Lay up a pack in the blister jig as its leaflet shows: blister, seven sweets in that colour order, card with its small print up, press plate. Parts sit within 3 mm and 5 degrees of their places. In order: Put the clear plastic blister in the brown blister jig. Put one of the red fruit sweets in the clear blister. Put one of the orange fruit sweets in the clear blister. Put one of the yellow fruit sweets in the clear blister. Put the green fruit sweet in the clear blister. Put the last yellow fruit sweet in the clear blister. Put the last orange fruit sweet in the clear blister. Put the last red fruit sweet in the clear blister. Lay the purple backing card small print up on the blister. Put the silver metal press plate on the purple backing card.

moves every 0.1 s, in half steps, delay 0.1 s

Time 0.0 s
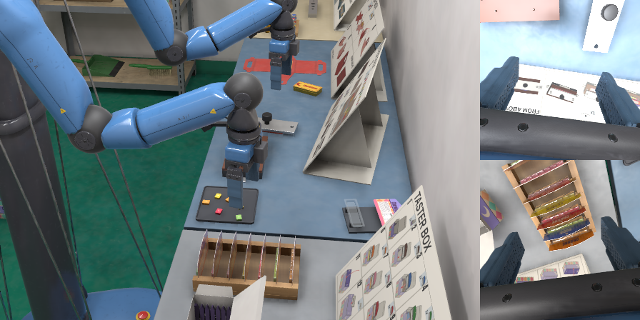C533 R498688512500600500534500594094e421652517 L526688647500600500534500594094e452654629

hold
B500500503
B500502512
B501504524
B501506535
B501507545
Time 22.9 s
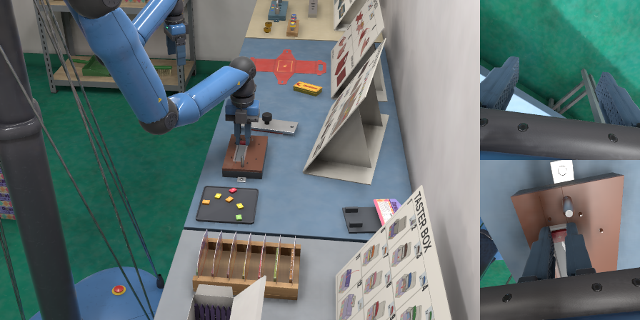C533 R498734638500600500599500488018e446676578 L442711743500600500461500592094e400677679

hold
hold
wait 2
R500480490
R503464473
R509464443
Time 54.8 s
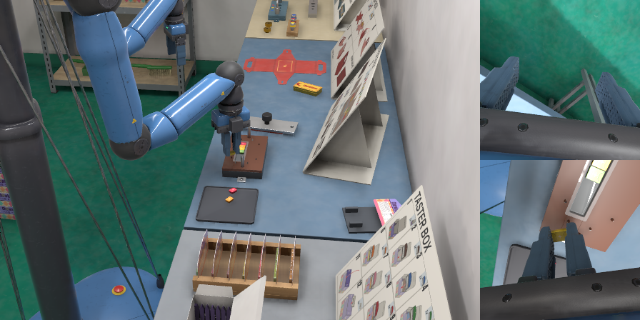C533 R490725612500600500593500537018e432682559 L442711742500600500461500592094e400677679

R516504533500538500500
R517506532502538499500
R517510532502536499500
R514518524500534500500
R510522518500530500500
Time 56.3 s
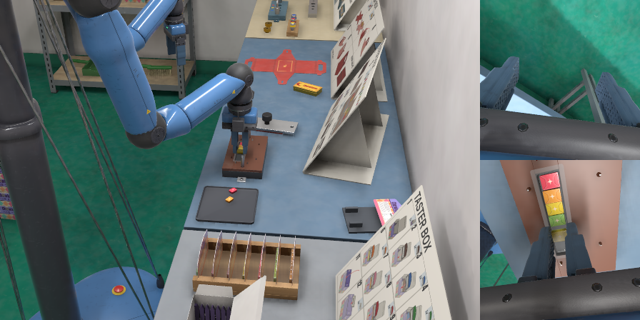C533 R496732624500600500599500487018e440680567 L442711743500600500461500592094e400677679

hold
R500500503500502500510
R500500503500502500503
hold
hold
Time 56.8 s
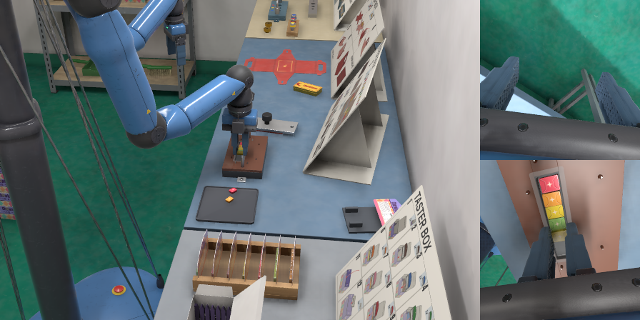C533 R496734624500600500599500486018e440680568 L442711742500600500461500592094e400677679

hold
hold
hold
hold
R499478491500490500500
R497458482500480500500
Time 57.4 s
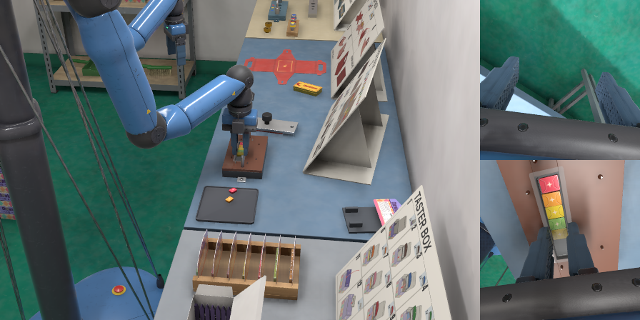C533 R496734624500600500599500486021e440680568 L442711742500600500461500592094e400677679

R495456465500474500500
R491466448500468500503
R488476438498464501500
R489484432498462501500
R489492432500464500500
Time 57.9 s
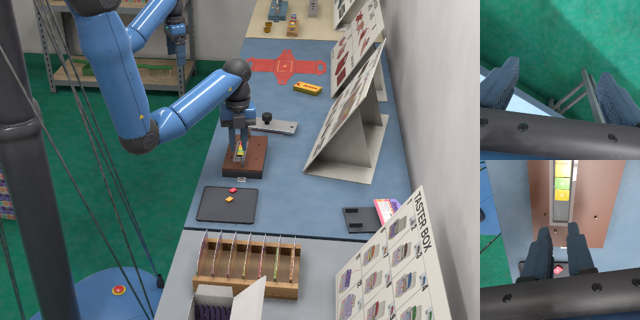C533 R494724613500600500599500513021e435682562 L442711742500600500461500592094e400677679

R490500434500464500500
R490508434497464500500
R490512434497464500500
R490516434500464500500
R490518434500462500503
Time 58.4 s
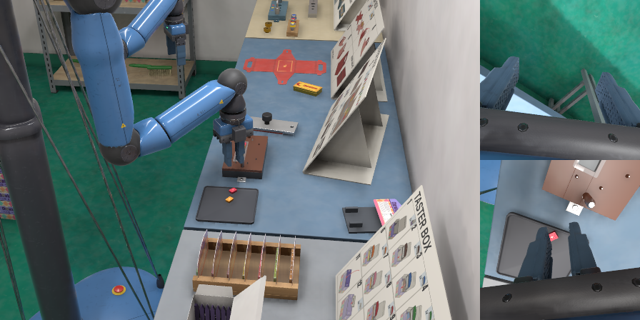C533 R491724595500600500589500546024e425683553 L442711743500600500461500592094e400677679

R489520435500462500500
R491522438500464500500
R493528451497468500500
R493530466497474500500
R497522482500484500500
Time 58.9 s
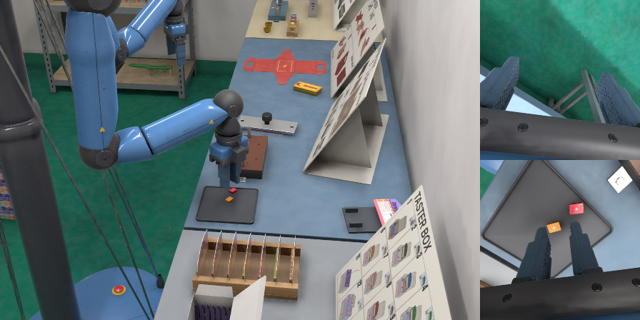C533 R489730578500600500568500573027e415682548 L442711742500600500461500592094e400677679

R499512496
hold
hold
hold
R500512500499500498497
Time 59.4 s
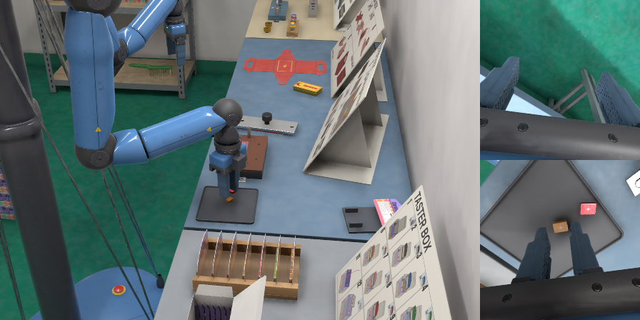C533 R488734576500600500562500578027e414682548 L442711743500600500461500592094e400677679

R501524502499500498497
R501524502500500500500
R500516500
R500510500
R500506500
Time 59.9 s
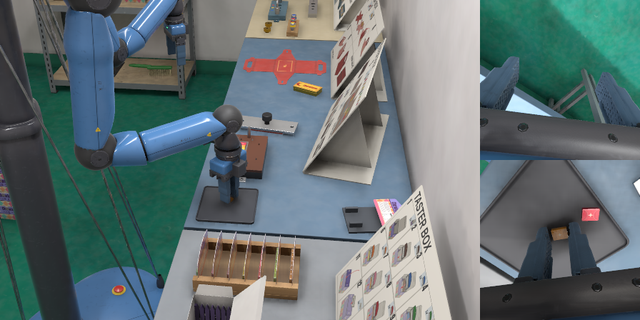C533 R488739576500600500562500578024e414682548 L442711742500600500461500592094e400677679

hold
hold
R500500500500500500491
hold
hold
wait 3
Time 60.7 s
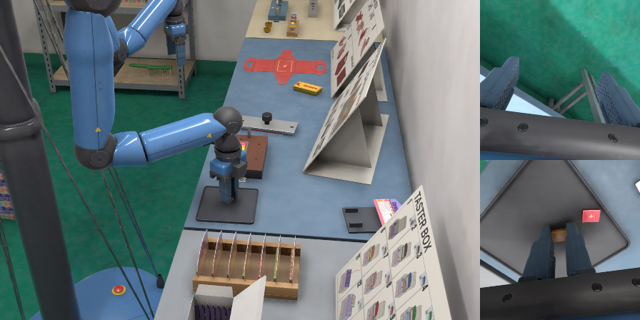C533 R488739576500600500562500578018e414682548 L442711742500600500461500592094e400677679

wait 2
R499480506500508500500
R501460516500518500500
R504458534500526500500
R503466549500532500500
R504470558501536502500
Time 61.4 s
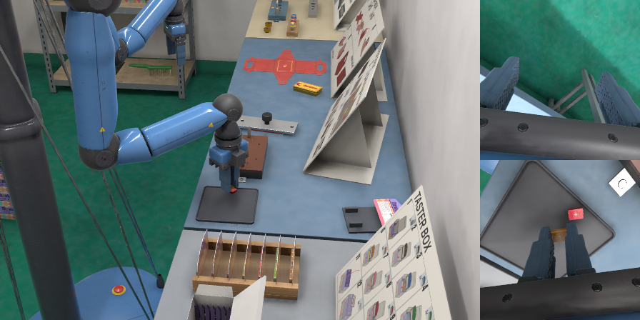C533 R489732581500600500574500568018e416682548 L442711742500600500461500592094e400677679

R504474558501538502500
R505476560500538500500
R505476560500536500500
R505478560501536502500
R506482561503536500500
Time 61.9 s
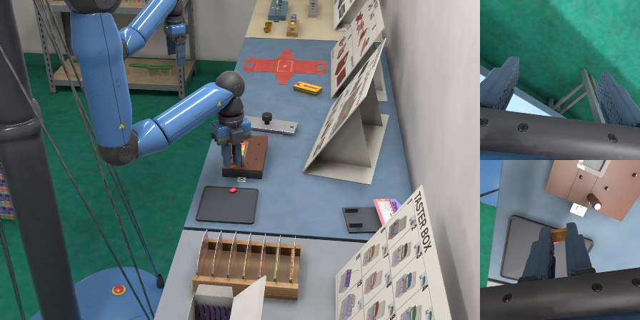C533 R490725598500600499593500538018e425683553 L442711742500600500461500592094e400677679

R507490563502536499500
R510496564500536500500
R515506560500536500500
R517518556502536499500
R515528543502534499500
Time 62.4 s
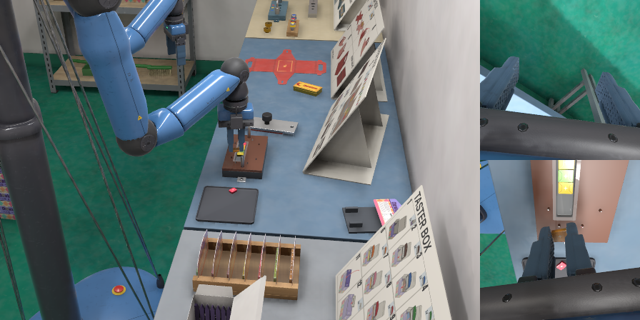C533 R494725615500600499600500503018e435682562 L442711743500600500461500592094e400677679

R509532528500528500500
R504524512500516500500
R502512503
hold
hold
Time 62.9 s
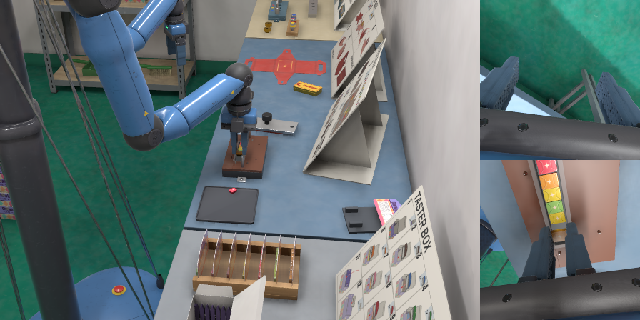C533 R496731620500600499599500486018e438681566 L442711742500600500461500592094e400677679

hold
R500508500
R500514500
R500512500
R500508500
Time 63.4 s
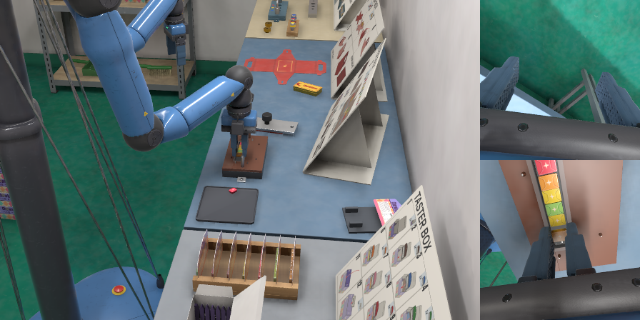C533 R496733620500600499599500487018e438681565 L442711743500600500461500592094e400677679

hold
R500500503502500499510
R500500503502500499503
hold
hold
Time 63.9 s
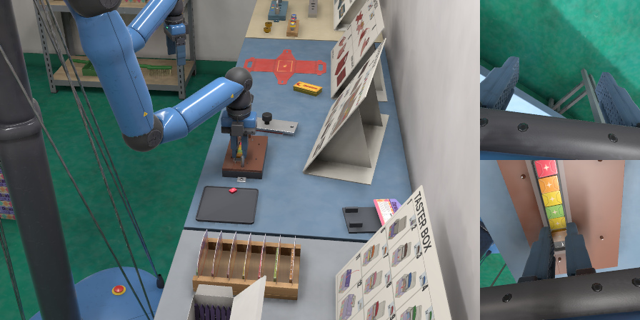C533 R496734621500600500599500487018e438681565 L442711743500600500461500592094e400677679

hold
R493500500500500503500
hold
hold
hold
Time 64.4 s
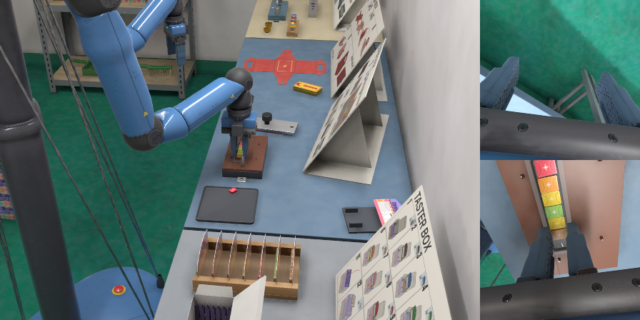C533 R496734620500600500599500487020e438681565 L442711743500600500461500592094e400677679

hold
R497476495500492500500
R495456486500482500503
R494454470500472500500
R494464456500466500500
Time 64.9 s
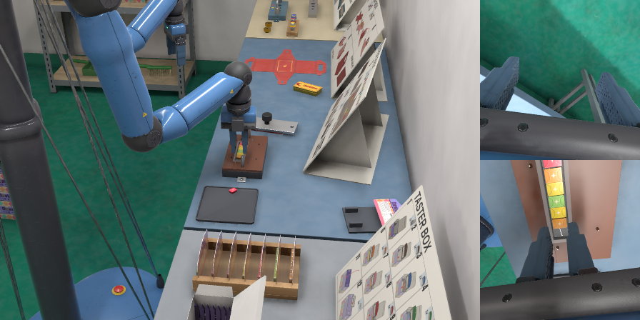C533 R495728618500600500600500496021e438681565 L442711743500600500461500592094e400677679

R492476447498464501500
R493484441498464501500
R493494441500464500500
R490502441500464500500
R490510441498464501500
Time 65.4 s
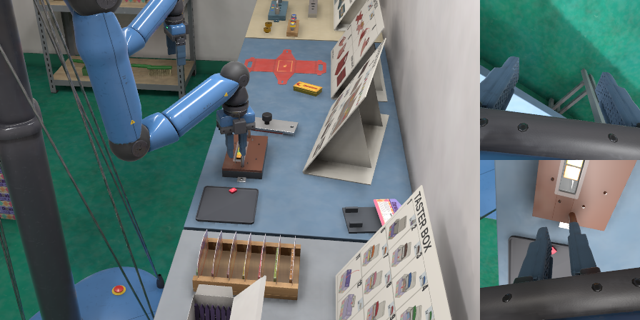C533 R493723603500600500595500531024e431682557 L442711742500600500461500592094e400677679

R492518442498464501503
R494524446500464500500
R493530449500466500500
R494534460499468498500
R496534473499472498500
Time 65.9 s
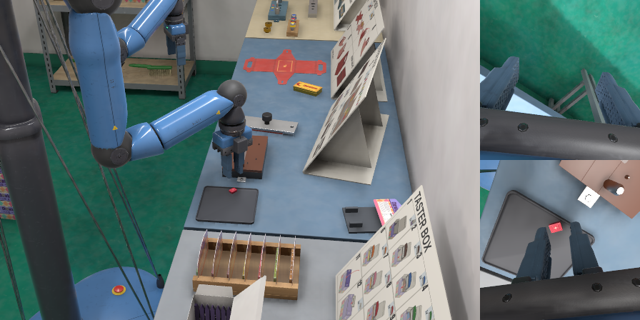C533 R491729588500600500580500561027e422683551 L442711742500600500461500592094e400677679

R498524487500484500500
R499512496
hold
hold
R500500500
hold
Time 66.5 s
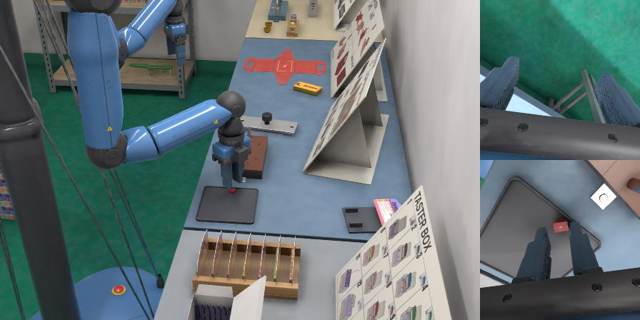C533 R491734586500600500573500568027e420683550 L442711743500600500461500592094e400677679

R500502500
R500512500500502500500
R501522502500504500500
R501522502
R500516500
R500510500
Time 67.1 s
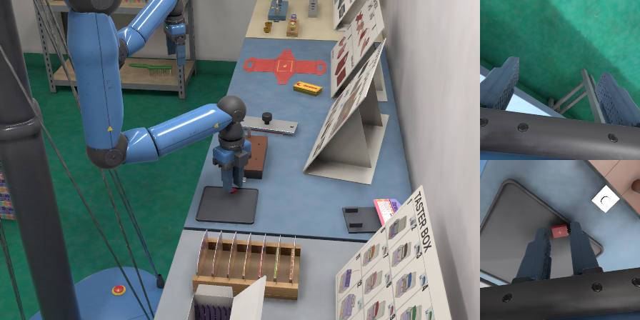C533 R491738586500600500574500567027e420683550 L442711742500600500461500592094e400677679

R500506500
hold
hold
R499500498500500500488
hold
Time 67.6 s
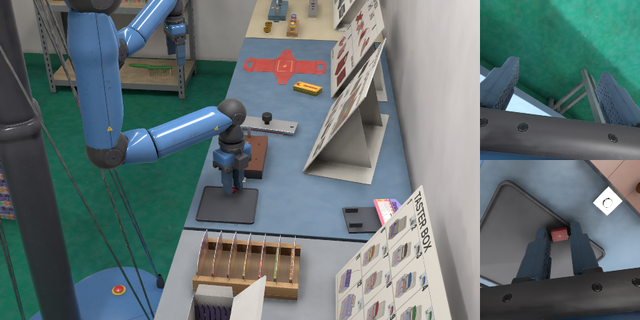C533 R491739586500600500574500567027e420683550 L442711742500600500461500592094e400677679

R500500500
hold
hold
hold
R501480504500508500500
R500460510500518500500
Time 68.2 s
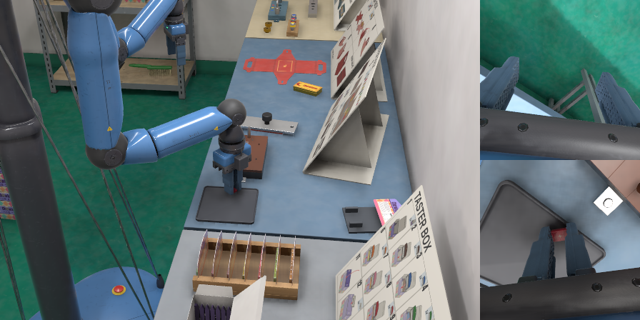C533 R491739586500600500575500566018e420683550 L442711742500600500461500592094e400677679

R498454526500526500500
R497458538500532500500
R500464546498534501500
R500468549500536500500
R501472550501536502500
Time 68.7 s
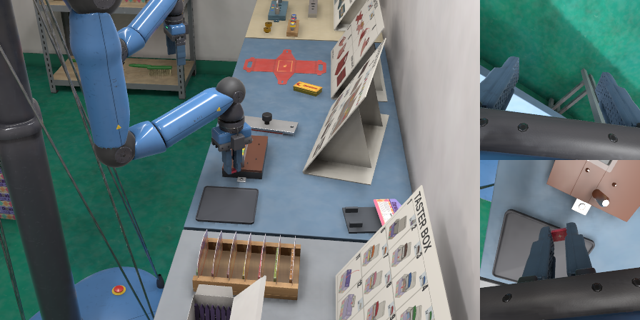C533 R491728595500600499590500543018e424683552 L442711742500600500461500592094e400677679

R502476552501534502500
R506482554500536500500
R509492555500536500500
R513506554502534499500
R516518547502534499500
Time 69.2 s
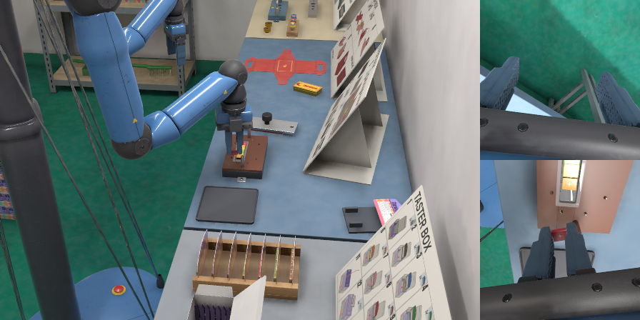C533 R492723610500600499600500510018e432682559 L442711742500600500461500592094e400677679

R514530534500532500500
R509534520500528500500
R504524509502516499500
R501510502
hold
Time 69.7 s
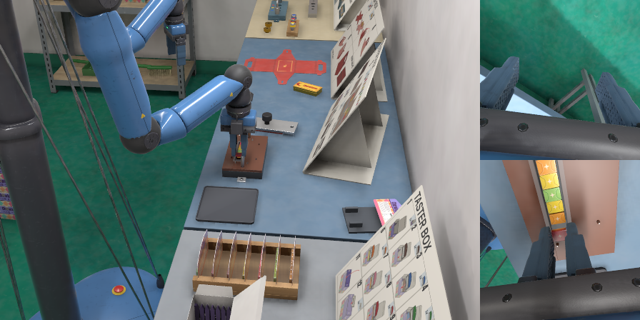C533 R495730617500600500599500487018e437681563 L442711743500600500461500592094e400677679

hold
R500500500
hold
R500502500
R500506500
R498512501
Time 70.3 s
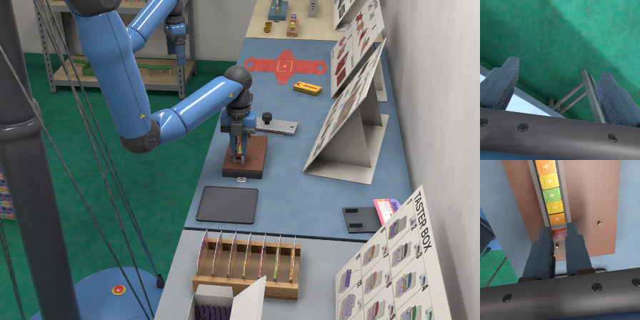C533 R495731617500600500599500487018e437681563 L442711743500600500461500592094e400677679

R498512501
R500508500
hold
R500502500
hold
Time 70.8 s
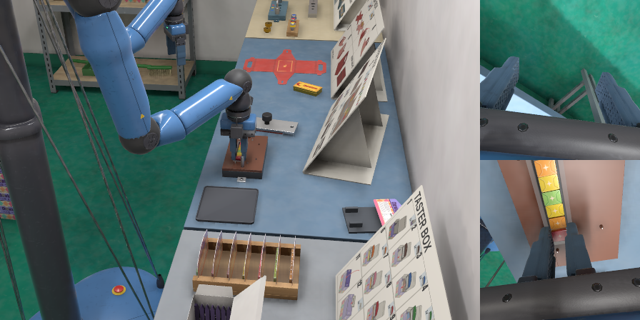C533 R495733617500600500599500487018e436681563 L442711743500600500461500592094e400677679

hold
hold
R500500500500498500510
R500500500500498500503
hold
hold
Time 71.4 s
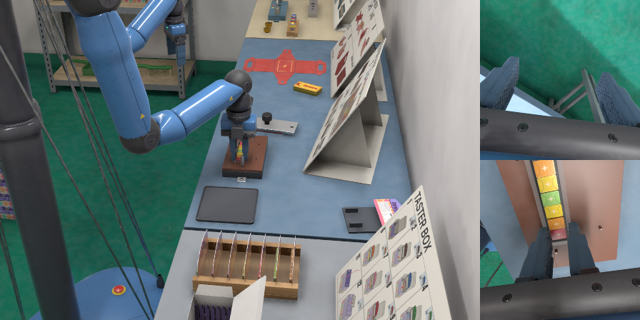C533 R496734617501600500599499488026e436681563 L443711742500600500461500592094e400677679

hold
hold
hold
hold
hold
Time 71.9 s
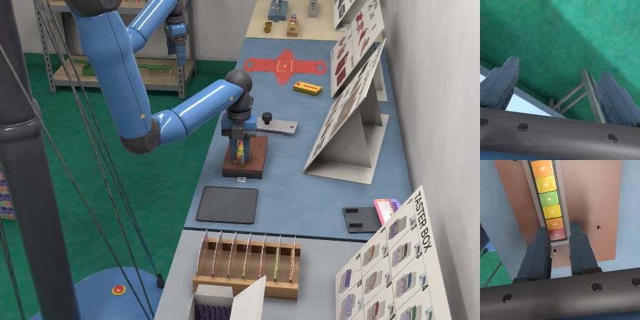C533 R496734617501600500599499488021e437681563 L443711742500600500461500592094e400677679

hold
hold
R500474493
R507450483
R525446456500502500500
R543454429
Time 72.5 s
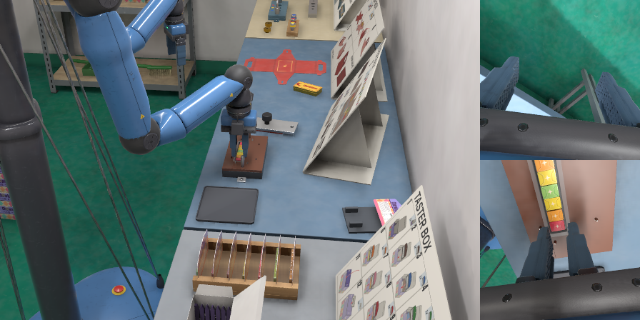C533 R496728615500600500599500488021e437681563 L442711743500600500461500592094e400677679

R553470415
R558488411
R561496409498502501500
R561500409
R561500409
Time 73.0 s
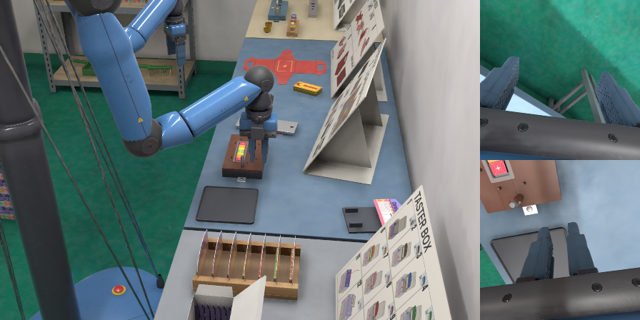C533 R510721593500600500599500486021e440681559 L442711742500600500461500592094e400677679

R561500409499502498500
R561502409
R560502407
R560500407
R561500409
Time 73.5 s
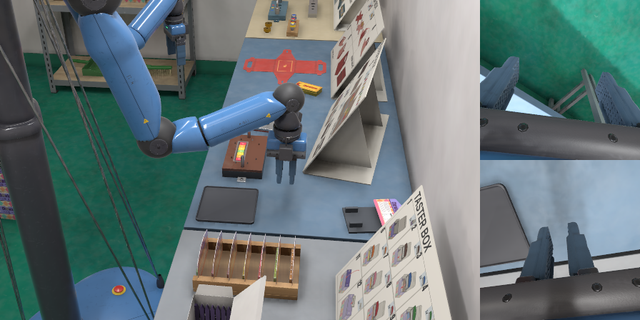C533 R526722567500600500599500485021e449679556 L442711743500600500461500592094e400677679

R561502409499502498500
R559502410
R559500410
R558500411
R547500428500502500500
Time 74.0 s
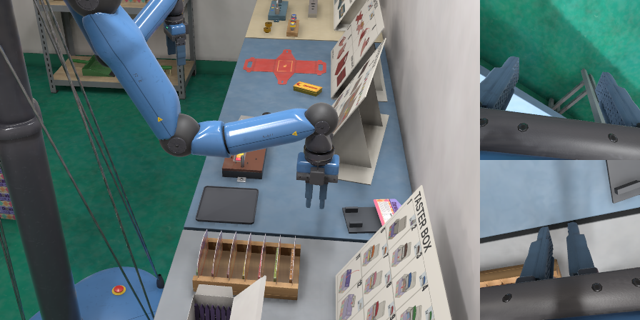C533 R542722542500600500599500484021e463674549 L442711743500600500461500592094e400677679

R533500450
R516500474
hold
R500498500
hold
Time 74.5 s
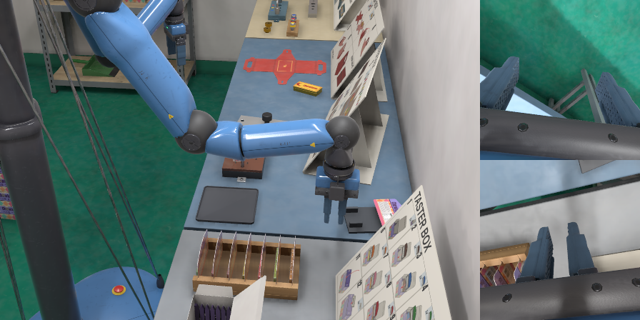C533 R550722530500600501599501483021e471669544 L443711742500600500461500592094e400677679

hold
hold
B502503500
B509511499
B517521498
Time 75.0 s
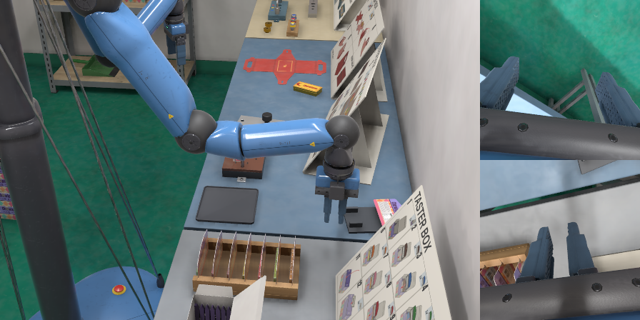C533 R550722531500600501599500483021e472669544 L443710743500600500461500592094e401677680

B523529497
B526533497
B525532497
B519525497
R497500492500500500500 B511515498
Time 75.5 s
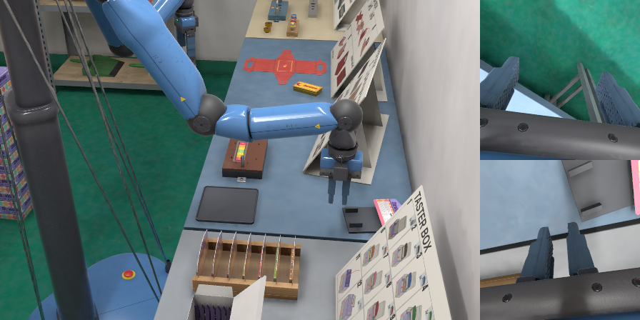C533 R555722551500600500598500482021e476669562 L450712764500600499462500592094e407677698

B504505499
B505501499
B511502499
B519505499
B524507499
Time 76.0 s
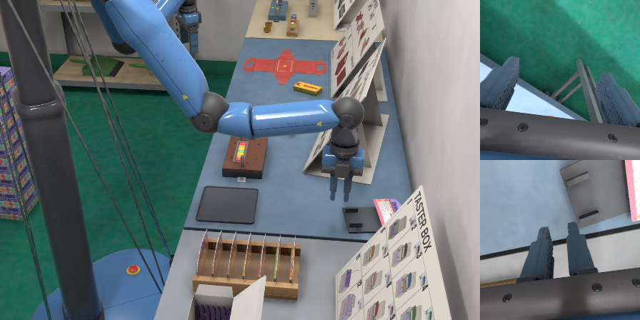C533 R557722552500600501598500482021e479669568 L453710766500600501462500593094e410677704

B529509499
B531510499
B532510498
B530509498
L498496497 B529508498
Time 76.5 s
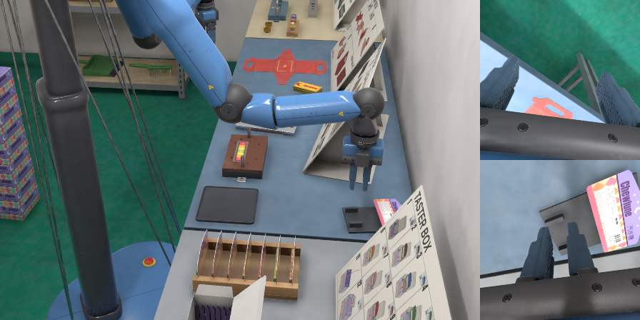C533 R571722564500600500598500481021e491669578 L468711778500600500463500593094e423677714

B525507498
B521506499
B515504500
B509503500
hold
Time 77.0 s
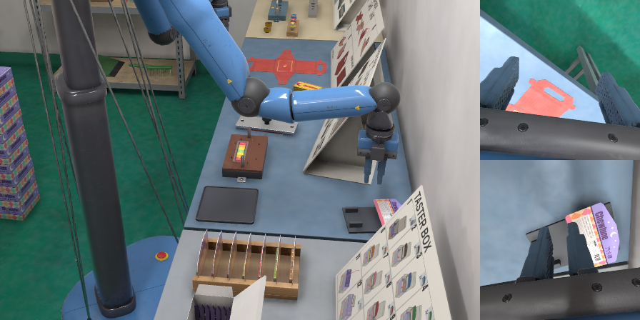C533 R581722570499600500598500481021e502669585 L479711785500600500463500593094e434677722

hold
hold
hold
hold
hold
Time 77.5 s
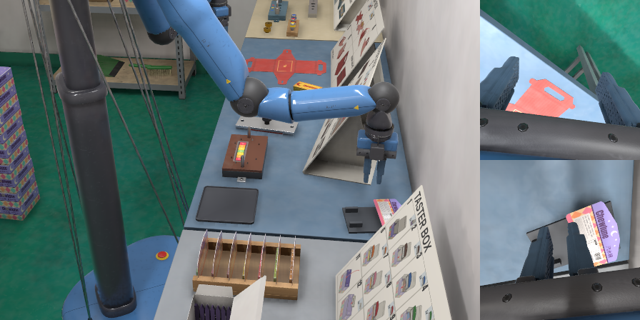C533 R580722570500600500598500481021e502669586 L478711785500600500463500593094e435677723

hold
hold
hold
R506484488500496500518
R518474473500488500540
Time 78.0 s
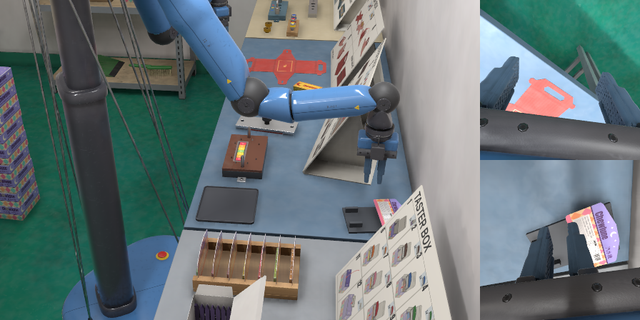C533 R580722570500600500598500481021e502669586 L478711785500600500463500593094e435677723

R535496449500482500540
R546528434500476500540
R542542444500478500535
R526540465500484500500
R511526485
